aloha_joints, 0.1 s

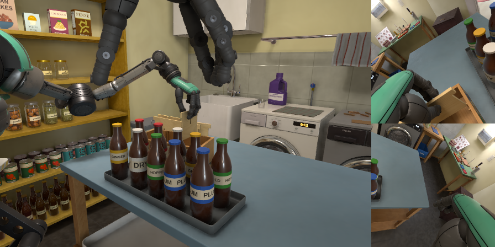R joints 122 83 -81 124 -91 91 -139, 400 -300 356, 0 0 -100, 100 0 0, 96, tips 15 -12 123, 21 106 124, 4 106 125, -13 107 122, -28 104 102. L joints 53 42 -23 87 70 -82 -19, 581 254 184, 2 -6 -100, -77 64 -6, 1, tips 15 -38 124, 24 -54 125, 6 -54 125, -10 -42 56, -22 -42 51. Torso joints 302. Base. Camera 359 -559 368, 25 94 -25, 97 -25 1
[0.919, 0.729, -0.399, 1.514, 1.214, -1.436, -0.333, 0.01, 0.015, -0.038, 0.124, 0.024, -0.054, 0.125, 0.006, -0.054, 0.125, -0.010, -0.042, 0.056, -0.022, -0.042, 0.051, 2.126, 1.452, -1.413, 2.169, -1.585, 1.582, -2.425, 1.00, 0.015, -0.012, 0.123, 0.021, 0.106, 0.124, 0.004, 0.106, 0.125, -0.013, 0.107, 0.122, -0.028, 0.104, 0.102, 0.302, 0.000, 0.000, 0.000]

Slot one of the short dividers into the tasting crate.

[0.905, 0.729, -0.398, 1.514, 1.212, -1.424, -0.337, 0.00, 0.017, -0.051, 0.120, 0.022, -0.048, 0.123, 0.005, -0.049, 0.123, -0.011, -0.042, 0.056, -0.021, -0.041, 0.051, 2.127, 1.452, -1.413, 2.169, -1.585, 1.583, -2.425, 1.00, 0.015, -0.012, 0.123, 0.021, 0.106, 0.124, 0.004, 0.106, 0.125, -0.013, 0.107, 0.122, -0.028, 0.104, 0.102, 0.302, 0.000, 0.000, 0.000]
